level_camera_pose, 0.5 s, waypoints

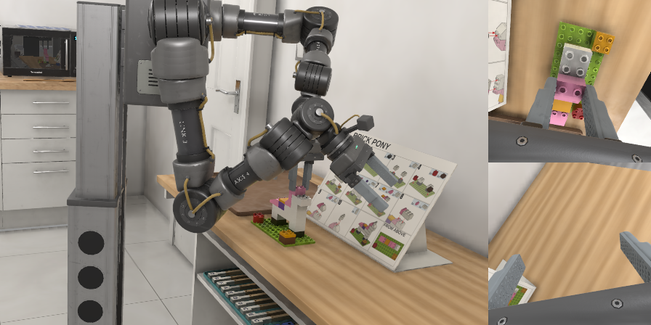R 308 314 1123, 76 63 -17, -36 19 -91, 110. L 178 420 1499, 0 100 1, -89 0 -45, 30. Base. Camera 566, 2 24 97, 100 -7 0
R577579531576563483464519409110 L545605625500600501411500455030 B500500500

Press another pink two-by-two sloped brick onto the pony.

L545604625500600500411500455045
